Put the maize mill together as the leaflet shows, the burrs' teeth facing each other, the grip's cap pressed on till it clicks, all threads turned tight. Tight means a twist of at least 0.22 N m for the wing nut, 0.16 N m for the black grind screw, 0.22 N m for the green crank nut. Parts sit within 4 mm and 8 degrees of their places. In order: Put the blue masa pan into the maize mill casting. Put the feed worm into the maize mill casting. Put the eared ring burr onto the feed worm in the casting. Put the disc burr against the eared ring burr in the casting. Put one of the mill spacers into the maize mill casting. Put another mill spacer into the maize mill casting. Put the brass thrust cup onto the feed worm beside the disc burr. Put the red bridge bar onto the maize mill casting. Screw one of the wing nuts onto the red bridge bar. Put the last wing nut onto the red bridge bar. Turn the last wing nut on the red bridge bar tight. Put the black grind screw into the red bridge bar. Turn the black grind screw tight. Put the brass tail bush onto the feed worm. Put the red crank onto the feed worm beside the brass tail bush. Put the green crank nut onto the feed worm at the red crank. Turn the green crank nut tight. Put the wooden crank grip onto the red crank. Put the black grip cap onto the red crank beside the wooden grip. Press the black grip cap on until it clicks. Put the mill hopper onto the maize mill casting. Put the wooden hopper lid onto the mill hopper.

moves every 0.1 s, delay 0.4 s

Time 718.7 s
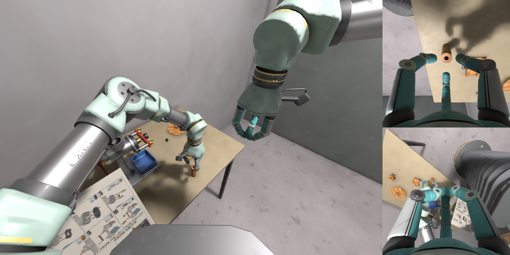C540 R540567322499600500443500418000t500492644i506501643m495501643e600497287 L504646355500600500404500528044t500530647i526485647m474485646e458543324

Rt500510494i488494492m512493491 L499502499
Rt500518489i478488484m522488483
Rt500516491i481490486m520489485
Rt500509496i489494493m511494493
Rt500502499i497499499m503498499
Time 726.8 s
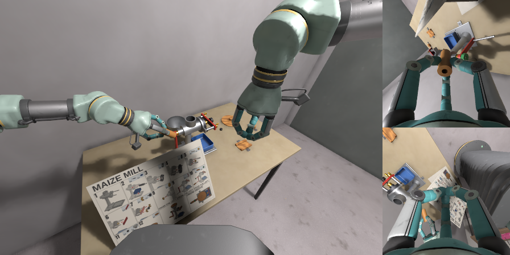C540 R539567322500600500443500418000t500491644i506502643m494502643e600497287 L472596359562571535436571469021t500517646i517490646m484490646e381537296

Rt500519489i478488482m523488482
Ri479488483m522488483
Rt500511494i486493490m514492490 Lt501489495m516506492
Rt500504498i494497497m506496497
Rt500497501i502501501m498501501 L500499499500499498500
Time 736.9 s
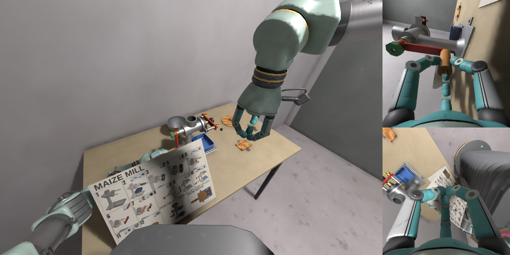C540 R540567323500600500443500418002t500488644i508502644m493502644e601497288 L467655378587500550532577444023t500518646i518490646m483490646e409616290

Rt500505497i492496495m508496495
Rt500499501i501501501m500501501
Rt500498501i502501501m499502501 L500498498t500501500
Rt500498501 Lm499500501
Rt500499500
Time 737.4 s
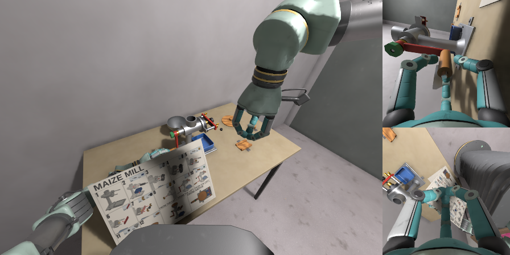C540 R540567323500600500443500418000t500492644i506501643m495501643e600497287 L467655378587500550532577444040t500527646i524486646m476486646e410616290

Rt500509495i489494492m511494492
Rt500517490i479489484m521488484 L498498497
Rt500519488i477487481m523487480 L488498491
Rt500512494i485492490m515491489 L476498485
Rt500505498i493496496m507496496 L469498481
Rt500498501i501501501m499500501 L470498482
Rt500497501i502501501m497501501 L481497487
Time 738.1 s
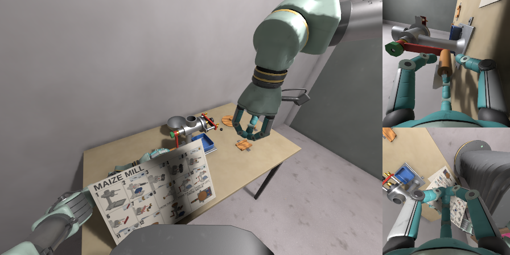C540 R540567323500600500443500418000t500492644i506501643m495502643e600497287 L467655378587500550532577444044t500530646i526485646m474485647e409616290

L491498493
Rm499500500
Rt500509495i489494493m511494493
Rt500518490i479489485m521488484
Rt500519488i477488482m523487481
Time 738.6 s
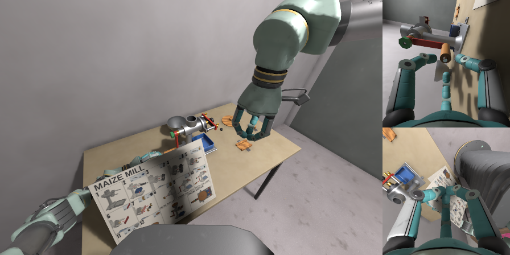C540 R540567323500600500443500418002t500489645i508502644m493503644e601497288 L456655372587500550532577444044t500530646i526485646m474485647e401615284

Rt500512494i485492490m515492490
Rt500505497i493497496m507496496
Rt500498501i502501501m498501501
Rt500498501i502501501m498501501
hold
L498492499500500501500t500496501i497502501m505502500
Rt500508496i490495494m510494494 L493481498498500504500
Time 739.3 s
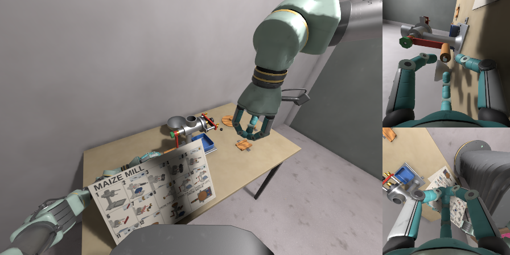C540 R540567323500600500443500418000t500491644i506501643m495502643e600497288 L456655372587500550532577444044t500530646i526485646m474485647e401615284

Rt500517490i480489485m520489485 L486467497496500509500t500495500i496502500
Rt500520487i476487481m524487480 L480453496494500514500t500497499i496502499m504502499
Rt500513492i484491488m516491487 L476444496493500516500i498501500m501501500
Rt500506497i492496495m508495495 L474439496493501517500
Rt500499500i500500501m500499500 L475439496493501517500
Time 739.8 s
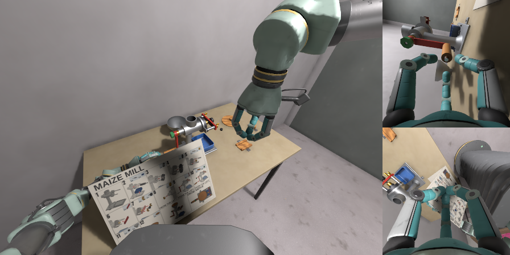C540 R540567323500600500443500418000t500490645i507502644m493502644e600497287 L455653372587501550531577444039t500527647i524486647m477487647e398614283

Rt500498501i502502502m498501502 L475439496493501518500
Rt500498500i502501501m498501501 L476439496492501518500
Ri501501500 L475439496492501518500
Rt500508495i490495493m510494493 L475439496492501517500
Rt500517491i480489485m521489485 L475439496492501517500
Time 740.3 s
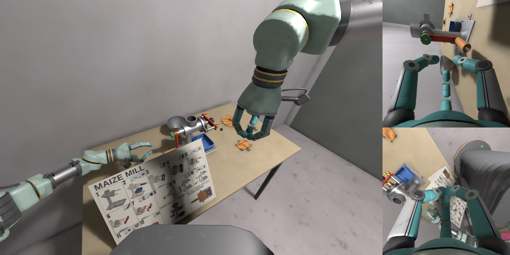C540 R540567323500600500443500418000t500491644i507501643m494502644e601497288 L446632371584525548514576437033t500524646i521488647m479488647e377591280

Rt500520488i476487481m524487480 L475438497492501517500
Rt500513493i484491489m516491488 L476438497491501518500
Rt500506497i492496495m508495494 L478444498492501516500
Rt500499500i500500501m500499500 L483454498494501513500
Rt500497501i502501501m498501501 L488469498496500509500
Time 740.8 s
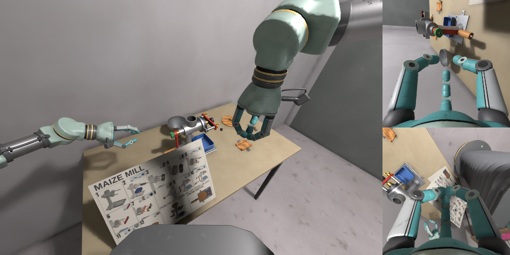C540 R540567323500600500443500418000t500491643i506501643m494501643e601497288 L434608369575550543494570429033t500524646i521488647m479488647e367562279

hold
hold
Rt500508496i490495494m510494494 L501497499
Rt500517491i480489485m520489485
Rt500520488i476487481m524487480
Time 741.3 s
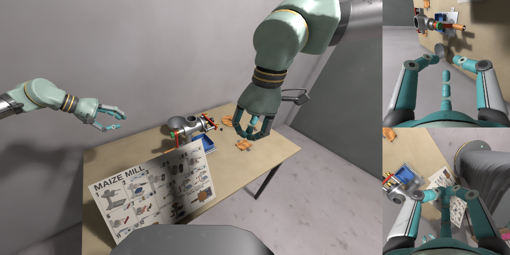C540 R540567323500600500443500418001t500490644i507502644m493502644e601497288 L425588369563569536479559422033t500524646i521488647m479488647e367546279

Rt500513493i484491488m517491488
Rt500506497i492496495m509495495
Rt500499500i500500501m500499500
Rt500497501i502501501m498501501 L503499498
hold
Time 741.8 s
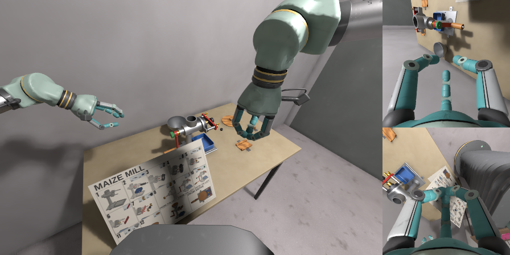C540 R540567323500600500443500418000t500492644i506501643m495502643e601497288 L424586369562570535478558422033t500524646i521488647m479488647e368545280

hold
Rt500508496i490495494m510494493
Rt500517490i480489485m521489484 L501498499
Rt500520488i476487481m524487480
Rt500513493i484491488m517491488
Rt500506497i492496495m509495495
Rt500499500i500501500m501500500 B504494494
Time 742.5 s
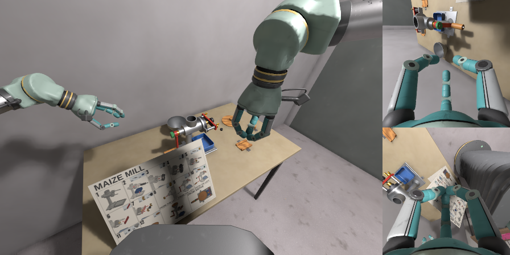C540 R540567323500600500443500418000t500490645i507502644m493502644e601497288 L425586368562570535479558422033t500524646i521488647m479488647e368545280

Rt500498501i502501501m498501501 B512484483
Ri502501501 B521471470
B528461459
Rt500507496i491495495m509495494 B533453451
Rt500516491i481490486m520489486 B535450448
Rt500520488i476487481m524487481 B534450450
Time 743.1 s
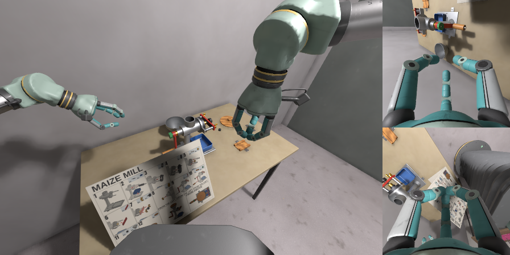C540 R540566323500600501443501418001t500490645i507502644m493502644e603497289 L426586369562570536479559422033t500524646i521488647m479488647e371545282

Rt500514492i483491487m517490487 B530456455
Rt500506496i491495494m509495494 B524465464
Rt500499500i499500500m501499500 B516477475
Rt500497501i502501501m498501501 B508489488
Ri502501501 B507495492
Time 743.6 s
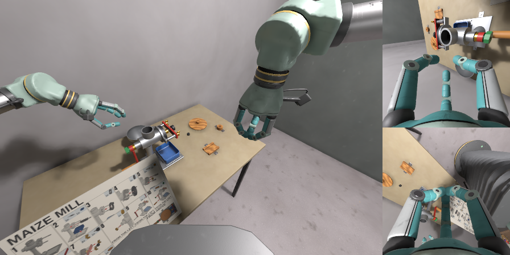C540 R540567322499600499443499418000t500492644i506501643m495501643e600497285 L425586368561571535478558421033t500524646i521488647m479488647e367545278

B514491486
Rt500508496i491495494m509495494 B526483474
Rt500516491i481490486m519490486 B536475463
Rt500520488i476487481m524487481 B543470456
Rt500513492i483491487m517491487 B546467452
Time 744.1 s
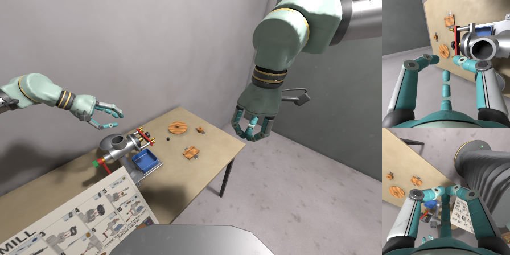C540 R539566322499600500443500418002t500489645i508502644m493502644e599497287 L424586368561570536478558422033t500524646i521488647m479488647e366545279

Rt500507496i491495494m509495494 B547467452
Rt500499500i499500500m501499500 B543469455
Rt500497501i502501502m498501502 B537474462
Ri502501501m498501501 B527480471
B517488481
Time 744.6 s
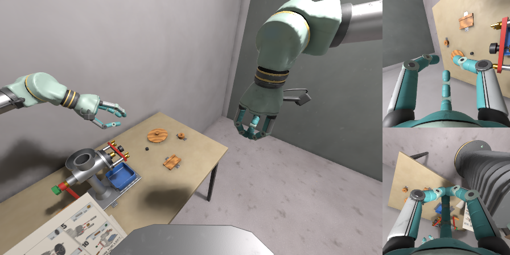C540 R541567323499600500443499418000t500492644i506501643m495501643e602498287 L426587369561571535478558421033t500524646i521488647m479488647e369545280

Rt500508496i491496494m509495494
Rt500516491i481490486m519489486
Rt500519488i477488481m523487481
Rt500512494i485492490m515492490
Rt500505498i493497497m507497496
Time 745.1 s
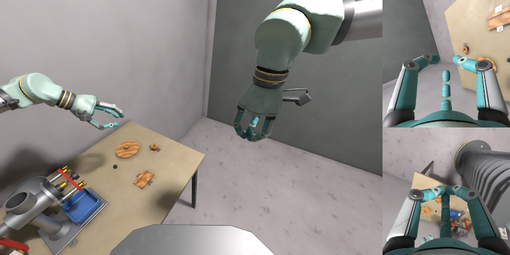C540 R539567321499600500443500418003t500489645i508502644m493502645e600497285 L424586367561571535478558422033t500524646i521488647m479488647e366545277

Rt500498501i502501501m499501501
Rt500498501i502501501m498501501
hold
Rt500501500i499500500m501500500
Rt500510495i488494493m512493492
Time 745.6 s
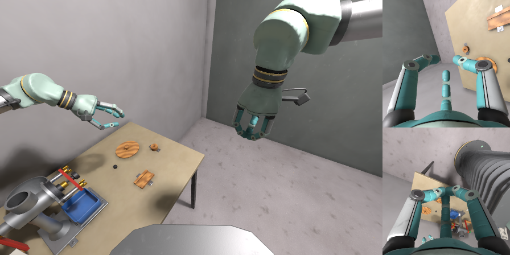C540 R540566323500600500443500418000t500491644i506501643m495502644e601497288 L425586369562570536479559422033t500524646i521488647m479488647e369545281

Rt500518489i478488483m522488483
Rt500519488i477488481m523487481
Rt500511493i485492489m515492489
Rt500504498i493497496m507496496
Rt500498501i502501501m498501501 L501499498
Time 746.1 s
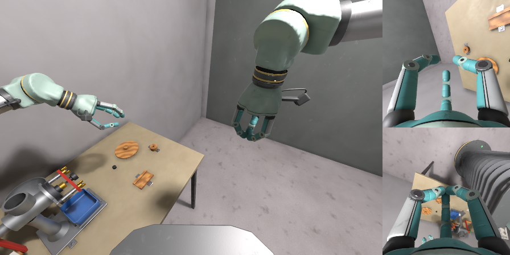C540 R540567323500600500443500418000t500490645i507502644m494502644e601497287 L425586368562570535479558422033t500524646i521488647m479488647e368545280

Rt500498501m498501501 L495509498499500504500
L489523498497501508500
Rt500502498i497498498m503498498 L482540498494501513500
Rt500511494i486492491m514492490 L477552498492502517500
Rt500519488i477488482m523487481 L474559498490502519500
